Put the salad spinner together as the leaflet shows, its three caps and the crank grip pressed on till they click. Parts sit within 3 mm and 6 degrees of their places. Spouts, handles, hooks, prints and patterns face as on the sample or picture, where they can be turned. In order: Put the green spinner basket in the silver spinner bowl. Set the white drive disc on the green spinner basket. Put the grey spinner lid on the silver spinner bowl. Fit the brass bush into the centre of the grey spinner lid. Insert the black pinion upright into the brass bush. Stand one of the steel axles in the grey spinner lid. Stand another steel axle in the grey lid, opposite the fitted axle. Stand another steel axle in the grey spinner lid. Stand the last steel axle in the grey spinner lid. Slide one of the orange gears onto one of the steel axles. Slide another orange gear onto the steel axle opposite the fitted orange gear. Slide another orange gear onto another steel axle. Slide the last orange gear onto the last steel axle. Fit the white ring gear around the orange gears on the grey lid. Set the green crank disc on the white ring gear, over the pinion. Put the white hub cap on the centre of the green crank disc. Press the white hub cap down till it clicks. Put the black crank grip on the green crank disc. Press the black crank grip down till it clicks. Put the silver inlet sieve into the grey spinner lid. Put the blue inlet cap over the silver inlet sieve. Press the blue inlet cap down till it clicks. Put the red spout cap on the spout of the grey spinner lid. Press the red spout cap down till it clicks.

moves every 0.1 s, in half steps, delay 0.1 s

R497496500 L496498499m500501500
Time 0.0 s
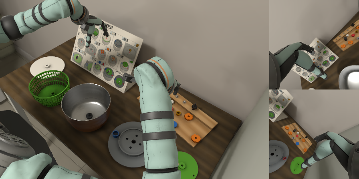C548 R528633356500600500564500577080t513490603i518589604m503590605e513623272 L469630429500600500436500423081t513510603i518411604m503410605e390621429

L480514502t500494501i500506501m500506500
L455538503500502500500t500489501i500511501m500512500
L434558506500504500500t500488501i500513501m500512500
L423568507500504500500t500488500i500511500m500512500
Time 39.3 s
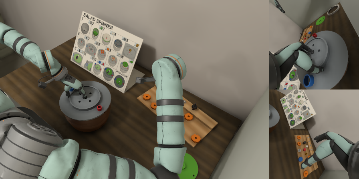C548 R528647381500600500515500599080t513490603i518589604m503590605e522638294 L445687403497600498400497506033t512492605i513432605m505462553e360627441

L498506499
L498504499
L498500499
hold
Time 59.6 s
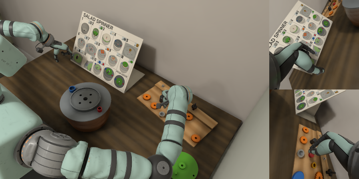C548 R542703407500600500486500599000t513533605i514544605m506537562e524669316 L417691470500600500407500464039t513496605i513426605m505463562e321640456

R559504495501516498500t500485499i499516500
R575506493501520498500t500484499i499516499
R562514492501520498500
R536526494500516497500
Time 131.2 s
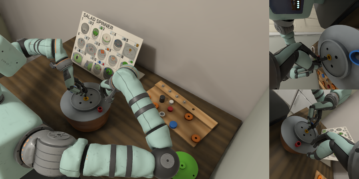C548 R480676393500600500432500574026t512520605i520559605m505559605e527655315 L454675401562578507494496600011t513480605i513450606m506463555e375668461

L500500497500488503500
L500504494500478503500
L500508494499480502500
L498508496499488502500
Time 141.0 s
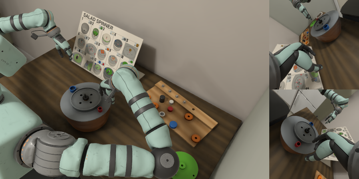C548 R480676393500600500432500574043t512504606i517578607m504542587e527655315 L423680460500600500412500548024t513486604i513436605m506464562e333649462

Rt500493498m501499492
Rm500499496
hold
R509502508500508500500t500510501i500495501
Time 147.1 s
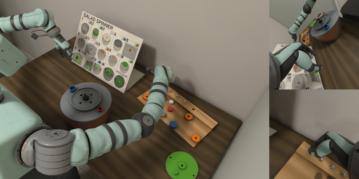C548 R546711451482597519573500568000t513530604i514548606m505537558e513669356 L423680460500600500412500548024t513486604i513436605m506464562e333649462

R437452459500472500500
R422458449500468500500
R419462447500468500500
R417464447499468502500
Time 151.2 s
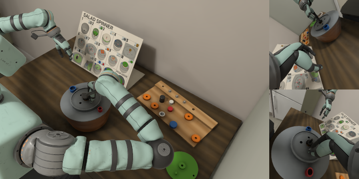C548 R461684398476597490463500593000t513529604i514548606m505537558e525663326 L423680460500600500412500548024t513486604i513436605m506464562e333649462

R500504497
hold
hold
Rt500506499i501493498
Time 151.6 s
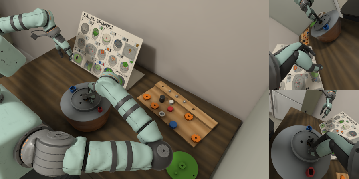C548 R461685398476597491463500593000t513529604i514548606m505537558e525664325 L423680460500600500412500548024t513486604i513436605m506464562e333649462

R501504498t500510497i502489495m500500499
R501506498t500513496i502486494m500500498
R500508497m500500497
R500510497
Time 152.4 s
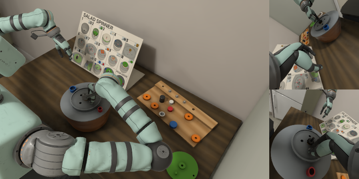C548 R461686398476597491463500593000t513530604i514547605m505537554e525664325 L423680460500600500412500548024t513486604i513436605m506464562e333649462

hold
hold
R500508497t500507498i501494498
R500504497t499500500i500501500m500499500
R498502499t500499500
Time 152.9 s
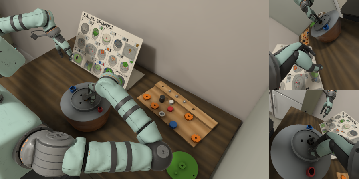C548 R461686398477597490463500593000t513530604i514547605m505538553e525664325 L423680460500600500412500548024t513486604i513436605m506464562e333649462

R498498499t500498500i500501500
Rt500497500i500502500
hold
Rt500498500i500502500
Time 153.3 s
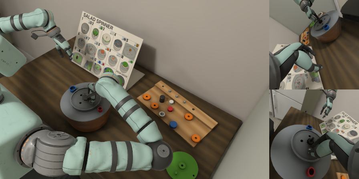C548 R461686398476597490463500593003t513528604i514549605m505537553e525664325 L423680460500600500412500548024t513486604i513436605m506464562e333649462

R500498497t500498500
R500494497
R503474500500504500500t500498500
R511458502501512498500t500497500i499504500m500500503
R539472515501520496500
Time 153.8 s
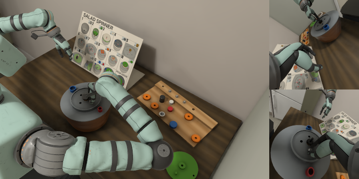C548 R461685398476597490464500593005t513526604i514550605m505537553e525662326 L423680460500600500412500548024t513486604i513436605m506464562e333649462

R569494530502528494500i499504500m500498504
R584508538502532494500m500500505e500506484
R590512540501532493500e499510492
R590514540501532493500m500501503
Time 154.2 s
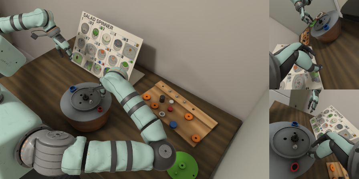C548 R475682404478598496484500599009t513523604i513555605m505536558e526659323 L423680460500600500412500548024t513486604i513436605m506464562e333649462

R588514539502532491500m500500502
R587514537502532491500m500500502
R588516539499532492500
R587518540499532492500
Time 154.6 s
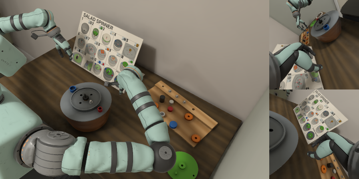C548 R495685413483599501508500600010t513523604i513555605m505536561e526660322 L423680460500600500412500548024t513486604i513436605m506464562e333649462

R587520540499532492500
R585522539499530492500
R585524539499532492500
R585526539499532492500
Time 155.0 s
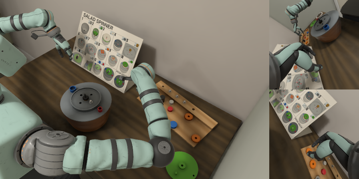C548 R514690423489599503531501595010t513523604i513555605m505536562e525661327 L423680460500600500412500548024t513486604i513436605m506464562e333649462

R585526539499532492500
R582528539498532493500
R582528539497532492500
R584528540497532492500
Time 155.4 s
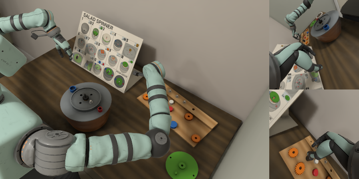C548 R534696432494600503553501585010t513523604i513555605m505536562e523663336 L423680460500600500412500548024t513486604i513436605m506464562e333649462

R581530538497530492500
R559536527498526493500
R532538515498522493500
R513524506
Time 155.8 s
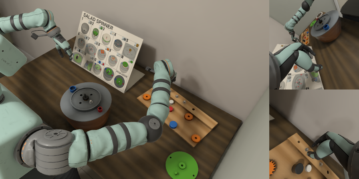C548 R551704440498600501570501571010t513523604i513555605m505536562e518664350 L423680460500600500412500548024t513486604i513436605m506464562e333649462

R502504501500504497500
hold
hold
hold
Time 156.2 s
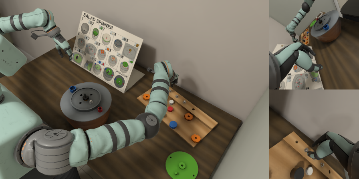C548 R553707441500600500574500567010t513523604i513555605m505536562e516664352 L423680460500600500412500548024t513486604i513436605m506464562e333649462

hold
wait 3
R506514502
R510530506
R506532505
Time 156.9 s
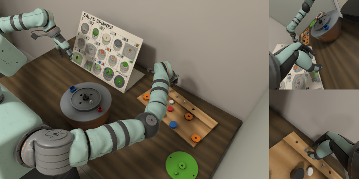C548 R553709441500600500574500567010t513523604i513555605m505536562e516665353 L423680460500600500412500548024t513486604i513436605m506464562e333649462

R500524500
R497512497
hold
hold
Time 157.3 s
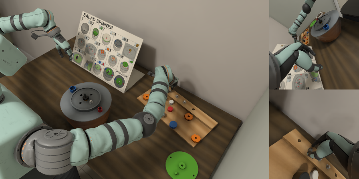C548 R554715442500600500574500567010t513523604i513555605m505536562e514667355 L423680460500600500412500548024t513486604i513436605m506464562e333649462

Rt499502500i500497500
R500498497t500504500i501495500
Ri501495500
R498496496502500501500t500504500i501495500
Rt500503500i500495500
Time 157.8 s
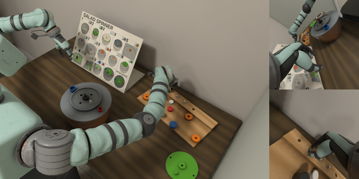C548 R554715442500600500574500567006t513526604i513552605m505536562e514667355 L423680460500600500412500548024t513486604i513436605m506464562e333649462

Rt500503500i500495500
Rt500504500i501494500
Rt500502499i501496498
Rt500503499i501496498m500500498
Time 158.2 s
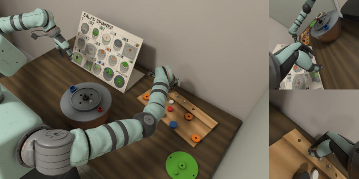C548 R554715442500600500574500567001t513528604i513548606m505536562e514667355 L423680460500600500412500548024t513486604i513436605m506464562e333649462

Rm500500497
Rt500505499i500496499
Rm500500498
hold
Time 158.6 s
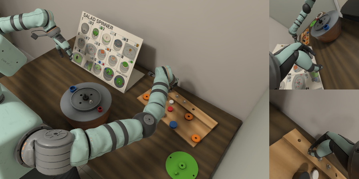C548 R554715442500600500574500567001t513528604i514547605m505536560e514667355 L423680460500600500412500548024t513486604i513436605m506464562e333649462

R500492497
R498472499500496500500
R491448495500492500500
R462440486500484500500
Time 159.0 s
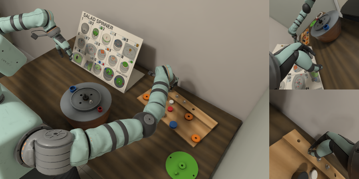C548 R554712442500600500573500568001t513529604i513547606m505537559e514666355 L423680460500600500412500548024t513486604i513436605m506464562e333649462

R431442475500474500500
R417448468500470500500
R412452467499472502500
R411454468499472502500
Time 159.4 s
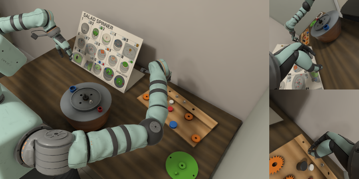C548 R542700438501600501561499579000t513529604i513547606m505537559e520664345 L423680460500600500412500548024t513486604i513436605m506464562e333649462

R411454471500470503500
R410454470500470503500
R410456470499472502500
R410458470499472502500
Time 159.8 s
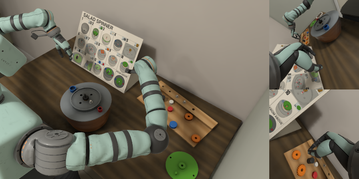C548 R525692432501600501545499589000t512529604i513547606m505537559e523662337 L423680460500600500412500548024t513486604i513436605m506464562e333649462

R408460469499470502500
R407464467499470502500
R405468469497470503500
R404472468499472504500
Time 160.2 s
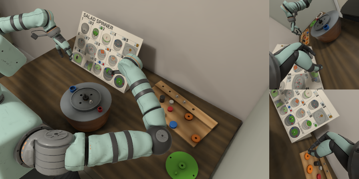C548 R505683426501600501524499597000t512529604i513547606m505537559e524658335 L423680460500600500412500548024t513486604i513436605m506464562e333649462

R402474466500472503500
R402478466499470502500
R402482466499470502500
R404484468499470502500
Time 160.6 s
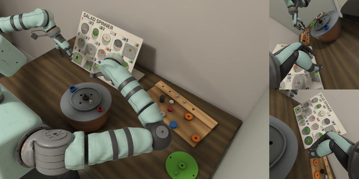C548 R481678418500600500500500600000t512529604i513547606m505537559e524655337 L423680460500600500412500548024t513486604i513436605m506464562e333649462

R401482468499472502500
R401482468499472502500
R407488467500470503500
R426502473500474503500
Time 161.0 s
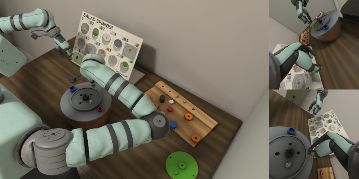C548 R463675412500600500481500598000t512529604i513547606m505537559e522651345 L423680460500600500412500548024t513486604i513436605m506464562e333649462

R450514481499480502500
R477512490499488502500
hold
R500498497
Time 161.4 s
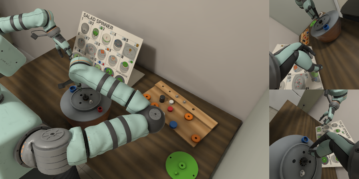C548 R449676408500600500464500593000t512529604i513547606m505537559e519653351 L423680460500600500412500548024t513486604i513436605m506464562e333649462

hold
Rt502504499m500500499
hold
hold
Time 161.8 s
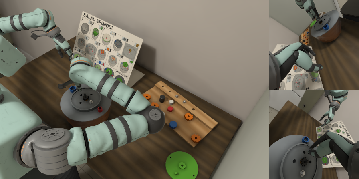C548 R448677407499600500463500593001t513529604i513547606m505537558e519653351 L423680460500600500412500548024t513486604i513436605m506464562e333649462

hold
hold
hold
R498512499e497524500
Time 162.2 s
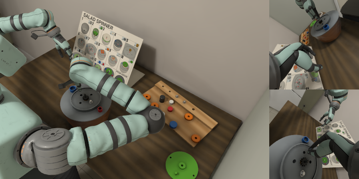C548 R449677408499600500464500593001t514529604i513547606m505537558e519653351 L423680460500600500412500548024t513486604i513436605m506464562e333649462

R500524500t499504499
R500526500
R500520497
R500516497
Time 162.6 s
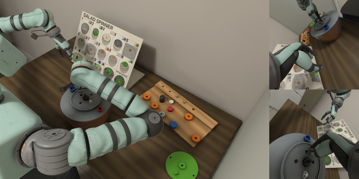C548 R449682408499600499464500593001t513529604i513547606m505537558e519658350 L423680460500600500412500548024t513486604i513436605m506464562e333649462

R500512497
R500508497
R500508497
hold
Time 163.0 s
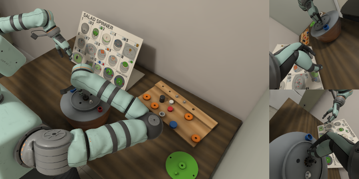C548 R448684408499600500463500593000t513529604i513547606m505537558e519660350 L423680460500600500412500548024t513486604i513436605m506464562e333649462

hold
hold
R504506498t500509497i501493497m500500499
R504510498t500513496i502489496m500500498
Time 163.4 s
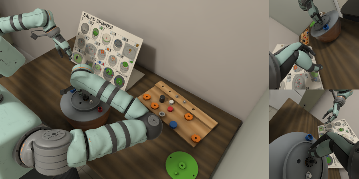C548 R448684408499600500463500593001t514528605i514546605m505537558e519661350 L423680460500600500412500548024t513486604i513436605m506464562e333649462

R504514498i502489496m500500497
R506516500
R503512500m500500498
R500512497
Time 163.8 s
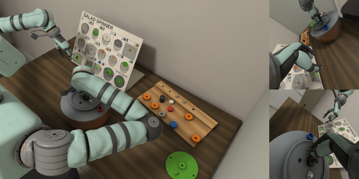C548 R448686408499600500463500593000t514529604i514545605m506537555e519662349 L423680460500600500412500548024t513486604i513436605m506464562e333649462

R500514497
Ri502489496m500501499
hold
hold
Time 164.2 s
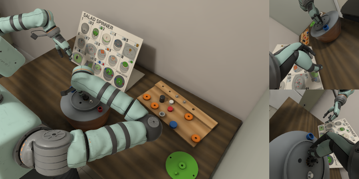C548 R448686408499600500464500593000t513529604i514545605m506537554e518662349 L423680460500600500412500548024t513486604i513436605m506464562e333649462

R501510498t500506498i500494498
R500506497t499500500i499500500m500499500
R500502497t500499500i500501500
R501500496t500499500i500502500
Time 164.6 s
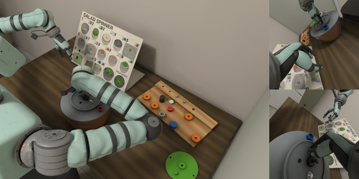C548 R448686408499600500464500593001t513527605i514545605m506537553e519662349 L423680460500600500412500548024t513486604i513436605m506464562e333649462

R501500496t500498500i500503500
Rt500497500i500503500
Ri500503500
Rt500497500
R501494498i499503500
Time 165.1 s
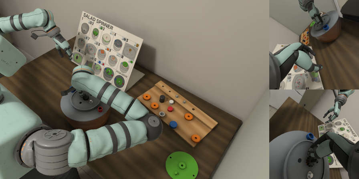C548 R449686408499600500463500593004t513526604i514548605m506537553e519662349 L423680460500600500412500548024t513486604i513436605m506464562e333649462

R504474501500504500500
R510456506500510500500t500497500i499506500m500500502
R539464525501518498500t500499500m500500506e505478497
R569484546501526498500e507498485
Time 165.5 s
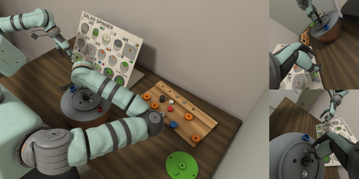C548 R451680410500600500469500595009t513523604i513553605m506537555e519657350 L423680460500600500412500548024t513486604i513436605m506464562e333649462

R583496553500528500500m500500503e507506482
R588500551500528500500m500500502
R593506543501528498500m500500502
R595512534501528498500
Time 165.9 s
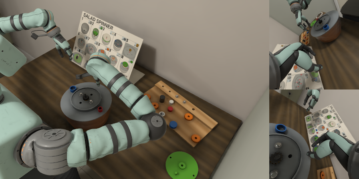C548 R469680421499600499489501599010t513523604i513556605m506536559e521657347 L423680460500600500412500548024t513486604i513436605m506464562e333649462

R597516525501530498500m500500502
R599518517501532498500
R600522509501530498500
R600524507501528498500
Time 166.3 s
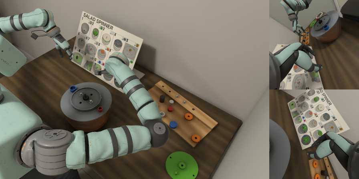C548 R488683427499600499509501600010t513523604i513556605m506536561e523658341 L423680460500600500412500548024t513486604i513436605m506464562e333649462

R601526505501528498500
R600524504501530498500
R600526504501530498500
R598526505501528498500
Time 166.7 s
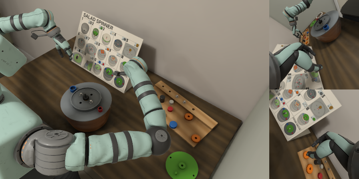C548 R514690429499600500533501594010t513523604i513556605m506536562e524660336 L423680460500600500412500548024t513486604i513436605m506464562e333649462

R598526505501528498500
R598524505500528497500
R597524504500528497500
R598524502501528498500
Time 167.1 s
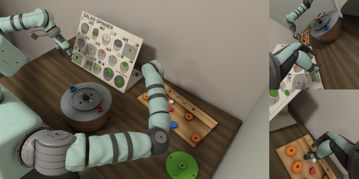C548 R536696430499600500553501585010t513523604i513556605m506536562e523662336 L423680460500600500412500548024t513486604i513436605m506464562e333649462

R598524505501528498500
R594526504500528497500
R570534502500526497500
R543536502501520498500
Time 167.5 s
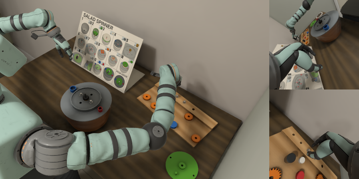C548 R557703431499600499569501572010t513523604i513556605m506536562e521663342 L423680460500600500412500548024t513486604i513436605m506464562e333649462

R518524500501512498500
R504506498
hold
hold
